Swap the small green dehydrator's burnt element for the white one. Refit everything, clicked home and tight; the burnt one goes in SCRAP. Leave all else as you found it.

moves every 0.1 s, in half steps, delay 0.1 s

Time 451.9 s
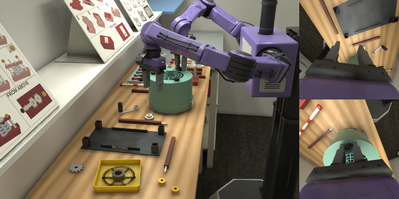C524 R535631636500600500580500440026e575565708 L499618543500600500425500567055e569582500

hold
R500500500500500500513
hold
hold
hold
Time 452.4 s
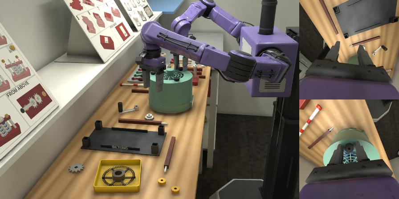C524 R534631636500600500580500440039e575565708 L499618543500600500425500567055e569582500

R500500500500474500500
R500500500500428500500
R500500500500388500500
R500500500500370500500
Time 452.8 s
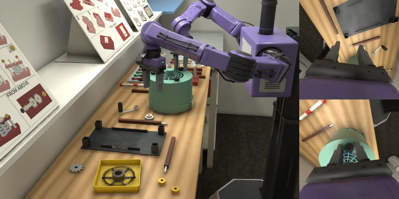C524 R534631635500600500597500476039e575565708 L499618543500600500425500567055e569582500

R500500500500368500500
R500500500500368500500
R500498500500368500500
R500498500500368500500
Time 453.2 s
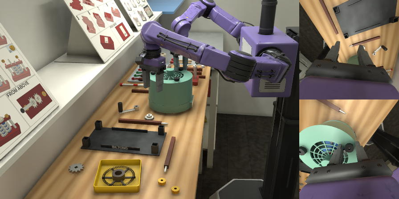C524 R534631635500600500580500559039e575565708 L499618543500600500425500567055e569582500

R500500500500368500500
R500500500500368500500
R500500500500368500500
R500500500500368500500
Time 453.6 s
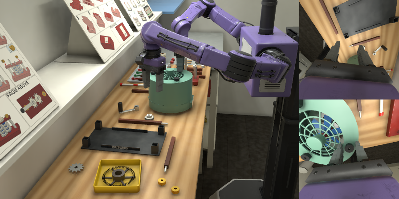C524 R534631635500600500506500600039e575565708 L499618543500600500425500567055e569582500

R502500501500368500500
R502500501500366500500
R500500500500366500500
R500500500500368500500
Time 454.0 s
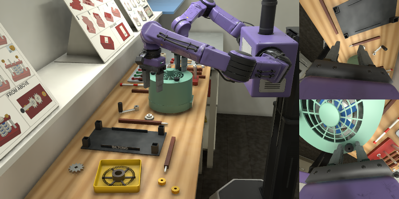C524 R534631635500600500426500568039e575565708 L499618543500600500425500567055e569582500

R500500500500368500500
R500500500500368500500
R500500500500368500500
R500500500500368500500
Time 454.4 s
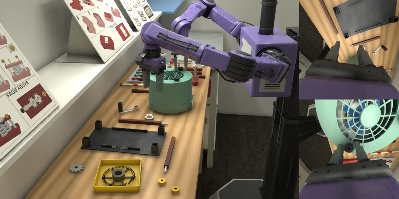C524 R534631635500600500401500487039e575565708 L499618543500600500425500567055e569582500

R500500500500394500500
R500498500501440498500
R500498500501480498461
R500500500
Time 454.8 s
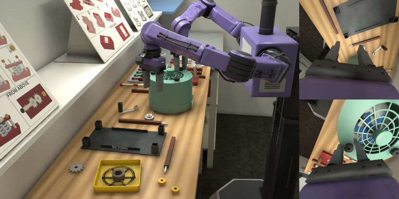C524 R534631635500600500419500442030e575565708 L499618543500600500425500567055e569582500

hold
hold
R500500500499526502500
R500500500499572502500
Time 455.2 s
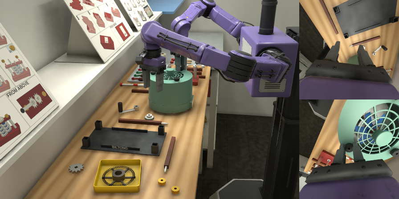C524 R535631635500600500416500446025e575565708 L499618543500600500425500567055e569582500

R500500500499610502500
R500500500499626502500
R500500500499628502500
R500500500499628502500
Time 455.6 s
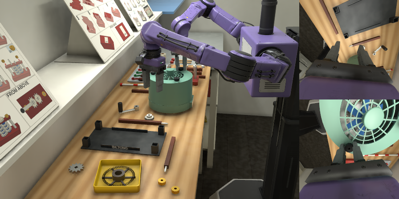C524 R535631635500600500402500520025e575565708 L499618543500600500425500567055e569582500

R500500500500628500500
R500500500500630500500
R500500500502630501500
R500500500502630501500
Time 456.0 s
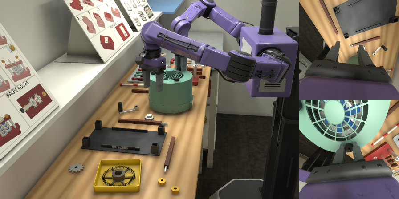C524 R535631635500600500451500587025e575565709 L499618543500600500425500567055e569582500

R500500500502628501500
R500500500502628501500
R500500500500630500500
R500500500500630500500
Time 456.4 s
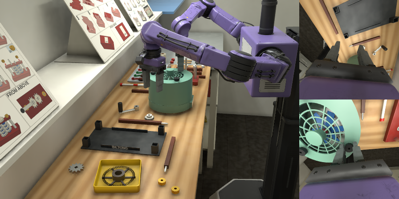C524 R534631635500600500534500594025e575566709 L499618543500600500425500567055e569582500

R500500500500630500500
R500500500500628500500
R500500500500628500500
R500500500500630500500
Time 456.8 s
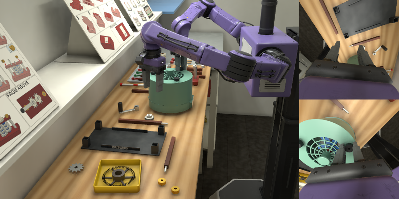C524 R534631635500600500593500537025e575566709 L499618543500600500425500567055e569582500

R500500500500632500500
R500500500500632500500
R500500500500606500500
R500500500500562500500
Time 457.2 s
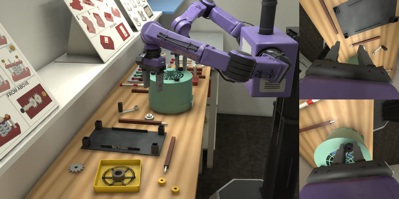C524 R534631635499600500591501458027e574566709 L499618543500600500425500567055e569582500

hold
hold
hold
R500500500500502500514
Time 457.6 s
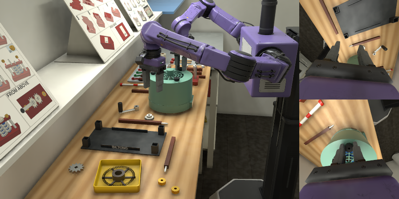C524 R534631635500600500586501450026e574566709 L499618543500600500425500567055e569582500

hold
hold
hold
R502496501500500500504
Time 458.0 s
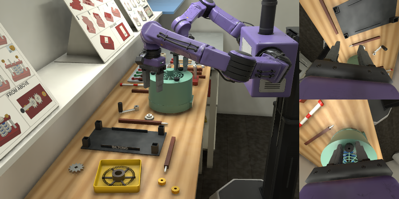C524 R534631635500600500586500449040e574566708 L499618543500600500425500567055e569582500

R507472505500496500500
R516444510500492500510
R539428522500484500500
R564424535500478500510
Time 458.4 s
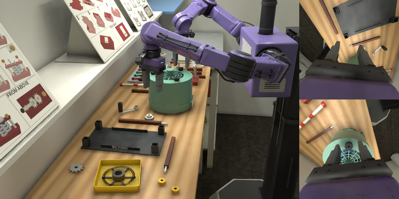C524 R537623637500600500589501454054e578563711 L499618543500600500425500567055e569582500

R583426548500474500500
R588432552501474498506
R580444545501478498500
R564456535501482498500
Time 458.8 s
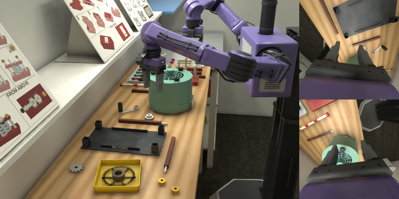C524 R553610646499600500595501468070e591560721 L499617543500600500425500567055e569582500

R539474522
R516488510
R504498501501498498500
R500500500
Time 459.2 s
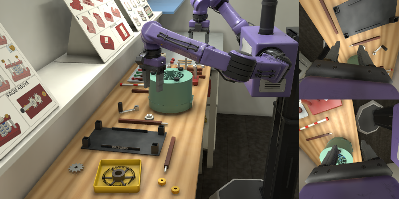C524 R558606649500600500596500473070e595560724 L499618543500600500425500567055e569582500

hold
hold
hold
hold
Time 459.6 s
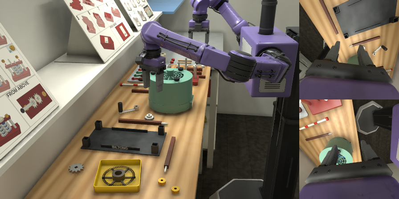C524 R558606649500600500596500473070e595560724 L499618543500600500425500567055e569582500

hold
hold
hold
hold
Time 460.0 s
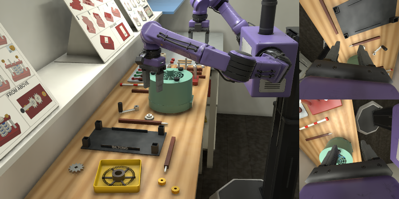C524 R558606649500600500596500473070e595560724 L499618543500600500425500567055e569582500

done
